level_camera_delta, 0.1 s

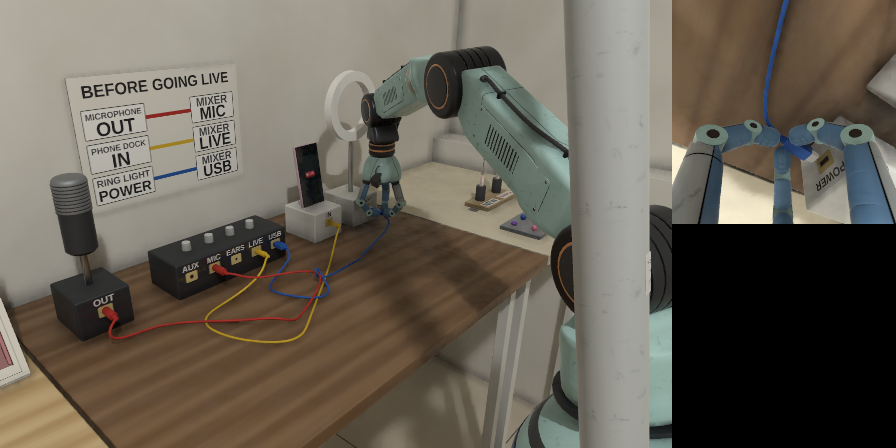R 110 458 1183, 4 100 2, -73 1 68, 13, tips 0 -13 132, 13 7 133, -14 6 133. Base. Camera 493, 0 38 93, 100 0 0

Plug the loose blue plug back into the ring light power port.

R499501504506500491487t500505497i491496494m510496494 B500500500
